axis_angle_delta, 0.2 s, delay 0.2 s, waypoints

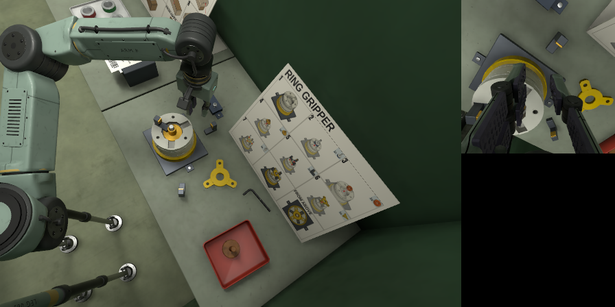R 668 147 152, -1 0 -100, 68 -74 0, 28. Base. Camera 537 -190 760, 24 27 -93, 90 -42 11

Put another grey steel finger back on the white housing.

position: 4.7 -1.0 -3.8; rotation: 0.00 -0.02 -1.00 36.0
base: 0.0 0.0 -0.1
